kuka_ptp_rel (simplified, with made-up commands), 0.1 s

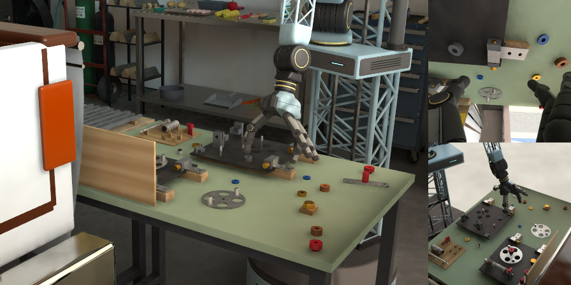R joints -29 40 1 122 34 -8 -117, 626 315 86, 38 15 -91, -38 93 0, 125, tips 0 -76 177, 30 124 157, 0 72 178, -30 124 157. Torso joints 571. Base. Camera 1804 1549 674, -59 -75 -32, -79 61 2

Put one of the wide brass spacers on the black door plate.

PTP_REL {A1 -1.31, A2 -0.01, A3 -1.33, A4 -0.76, A5 0.34, A6 1.93, A7 -0.19}
GRIP(109.8)
SET_thumb({thumb_x 0.0, thumb_y 1.6, thumb_z 0.0})
SET_middle({middle_x 0.0, middle_y -3.4, middle_z 0.4})
